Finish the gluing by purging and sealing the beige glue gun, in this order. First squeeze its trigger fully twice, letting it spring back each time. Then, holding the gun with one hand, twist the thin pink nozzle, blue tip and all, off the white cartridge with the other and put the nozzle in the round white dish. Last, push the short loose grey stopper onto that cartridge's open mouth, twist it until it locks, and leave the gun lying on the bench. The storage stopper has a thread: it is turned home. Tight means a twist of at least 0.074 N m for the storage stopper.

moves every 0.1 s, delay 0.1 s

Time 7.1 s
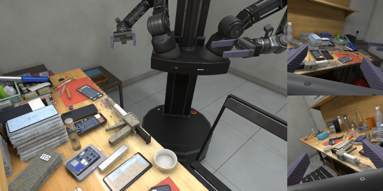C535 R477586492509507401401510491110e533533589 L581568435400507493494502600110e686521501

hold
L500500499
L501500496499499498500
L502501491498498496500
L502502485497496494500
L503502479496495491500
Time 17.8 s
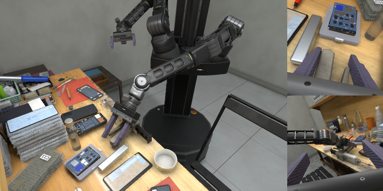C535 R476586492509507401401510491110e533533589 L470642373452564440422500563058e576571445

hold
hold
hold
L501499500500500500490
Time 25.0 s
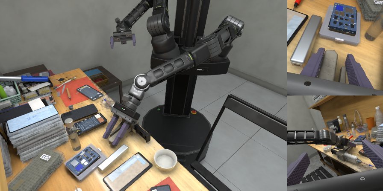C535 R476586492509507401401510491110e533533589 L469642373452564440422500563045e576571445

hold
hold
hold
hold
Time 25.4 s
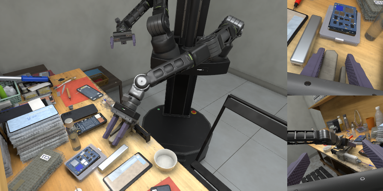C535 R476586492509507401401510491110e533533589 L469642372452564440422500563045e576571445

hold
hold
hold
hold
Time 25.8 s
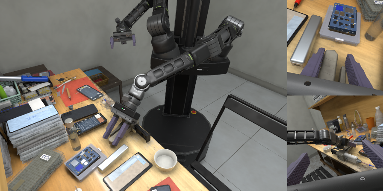C535 R476586492509507401401510491110e533533589 L469642372452564440422500563044e576571445

hold
L501499501500500500490
hold
L501500500
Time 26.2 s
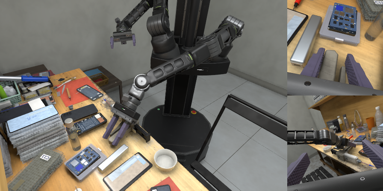C535 R476586492509507401401510491110e533533589 L469642373452564440422500563044e576571445

hold
L501499500500500500490
L501499500500500500490
L501499500500500500490
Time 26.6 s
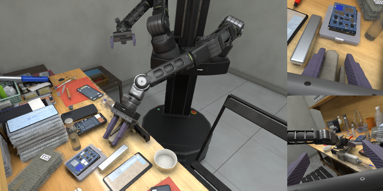C535 R476586492509507401401510491110e533533589 L469642373452564441422500563042e576571445

hold
hold
hold
hold
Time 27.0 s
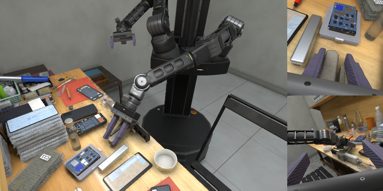C535 R476586492509507401401510491110e533533589 L469642373452564441422500563041e576571445

hold
hold
hold
hold
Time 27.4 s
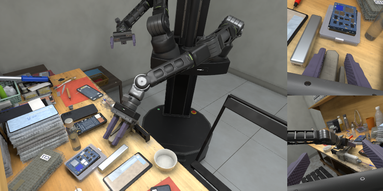C535 R476586492509507401401510491110e533533589 L470642373452564441423500563041e576571445

hold
hold
hold
hold
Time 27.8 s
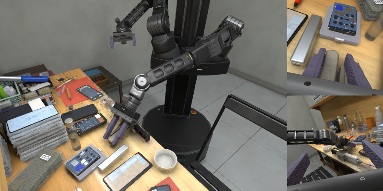C535 R476586492509507401401510491110e533533589 L470642373452564441423500563041e576571445

L501499501500500500513
L500499501500500500527
L499499503500502500500
L498499505500504500540
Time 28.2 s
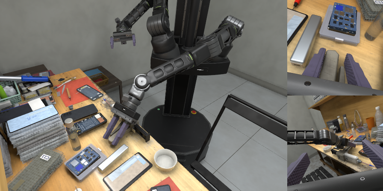C535 R476586492509507401401510491110e533533589 L469642373452564441423500563041e576571445

L498499505500504500500
L497499505500504500531
L497499506500505500500
L497499505500505500500
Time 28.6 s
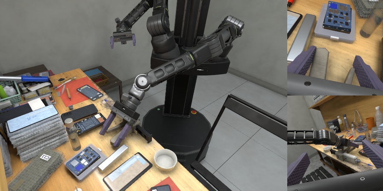C535 R476586492509507401401510491110e533533589 L468642375448564444427501569087e577570444

L498500503
L499500502500502501500
L500499502
L502499501500500500500
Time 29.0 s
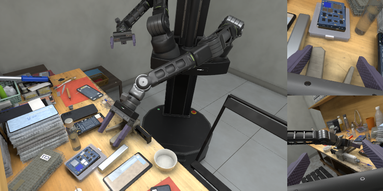C535 R476586492509507401401510491110e533533589 L466642376445564446430500572093e578571444

hold
L501499500500500500460
L501499499500500500460
L501499499500499500460
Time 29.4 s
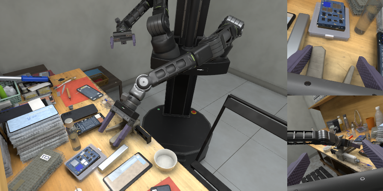C535 R476586492509507401401510491110e533533589 L467642376445564446430500572093e578570444

hold
L502499499500499500460
L503499498500498500490
L503499497500497500490
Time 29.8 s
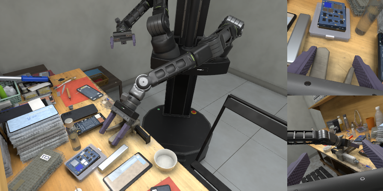C535 R476586492509507401401510491110e533533589 L467642376446564446429500571070e578570444

L503499497500497500490
L503499497500497500490
L504499496500496500490
L503499497500497500490
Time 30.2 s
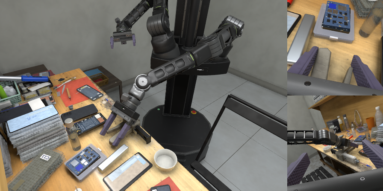C535 R476586492509507401401510491110e533533589 L468642374449565443426500567064e577571445

L503499498499497500490
L503499498499497500490
L502500498500498501490
L502500498500498501490
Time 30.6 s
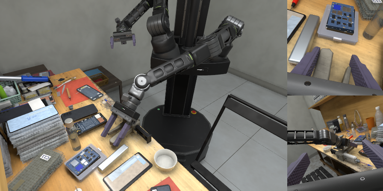C535 R476586492509507401401510491110e533533589 L469642373451564441423501564062e576571445

L502499498500499500490
L501499499500500500490
L501499500
hold
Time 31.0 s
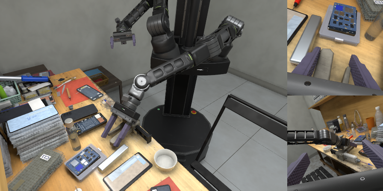C535 R476586492509507401401510491110e533533589 L469642373452564441422500563061e576571446

hold
hold
hold
hold
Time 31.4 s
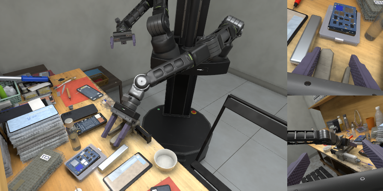C535 R476586492509507401401510491110e533533589 L469642373452564440422500563061e576571446

hold
hold
hold
hold
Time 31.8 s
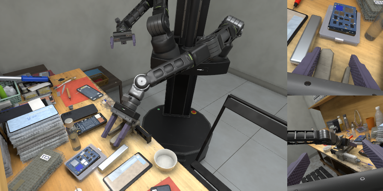C535 R476586492509507401401510491110e533533589 L469642373452564440422500563060e576571445

hold
hold
hold
hold
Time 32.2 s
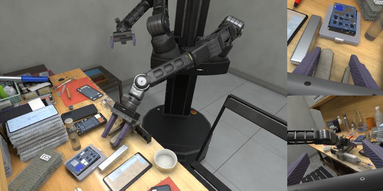C535 R476586492509507401401510491110e533533589 L469642373452564440423500563060e576571446

hold
hold
hold
hold
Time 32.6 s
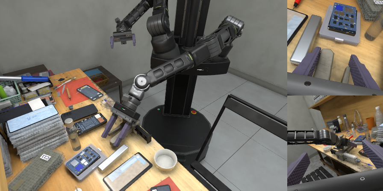C535 R476586492509507401401510491110e533533589 L469642373452564441423500563060e576571445

hold
hold
hold
L501499500500499500490
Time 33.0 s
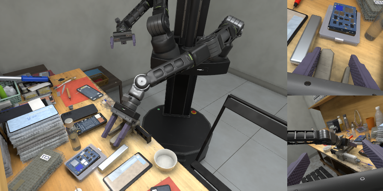C535 R476586492509507401401510491110e533533589 L469642373452564441423500563060e576571445

hold
hold
hold
L501499500500500500490
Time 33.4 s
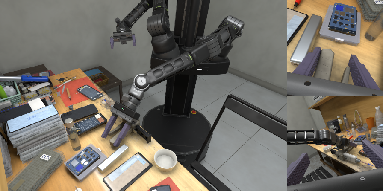C535 R476586492509507401401510491110e533533589 L469642373452564440422500563058e576571446

L501499500500500500490
L501499500500500500490
hold
hold
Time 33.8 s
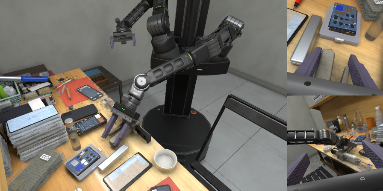C535 R476586492509507401401510491110e533533589 L469642373452564440422500563056e576571446

hold
hold
hold
hold
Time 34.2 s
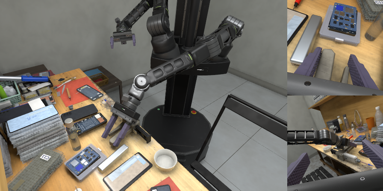C535 R476586492509507401401510491110e533533589 L469642372452564440422500563056e576571446

hold
hold
hold
hold
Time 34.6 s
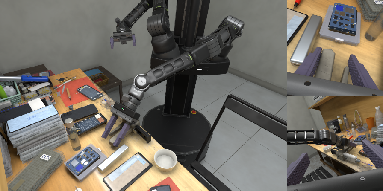C535 R476586492509507401401510491110e533533589 L469642372452564440422500563056e576571446

hold
hold
hold
hold
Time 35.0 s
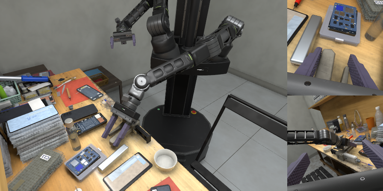C535 R476586492509507401401510491110e533533589 L469642372452564440422500563056e576571446

hold
hold
hold
hold
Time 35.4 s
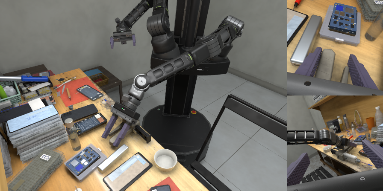C535 R476586492509507401401510491110e533533589 L469642372452564440422500563055e576571446

hold
hold
L501499501500500500490
hold
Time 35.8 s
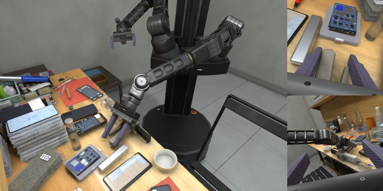C535 R476586492509507401401510491110e533533589 L469642372452564440422500563055e576571446

hold
hold
hold
hold
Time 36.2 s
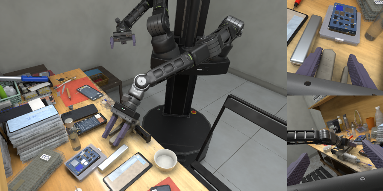C535 R476586492509507401401510491110e533533589 L469642373452564440422501563054e576571446

hold
hold
hold
hold
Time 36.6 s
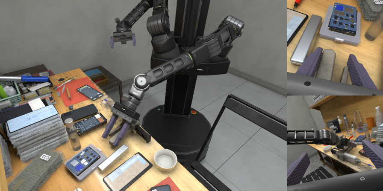C535 R476586492509507401401510491110e533533589 L469642373452564440422501563053e576571446

hold
hold
hold
L501499500500500500490
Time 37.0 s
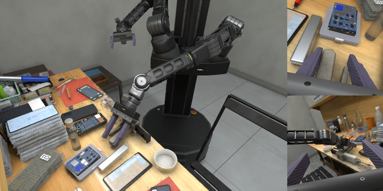C535 R476586492509507401401510491110e533533589 L469642373452564440422501563053e576571446

hold
hold
hold
L501499501500500500490
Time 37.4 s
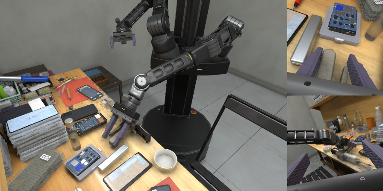C535 R476586492509507401401510491110e533533589 L469642372452564440422501563052e576571446

L501499501500500500490
L501499500500500500490
hold
hold
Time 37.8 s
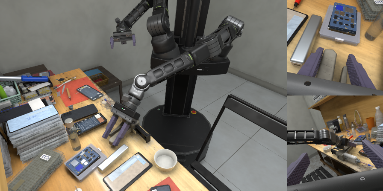C535 R476586492509507401401510491110e533533589 L469642373452565441422501563050e576571446

hold
hold
hold
hold
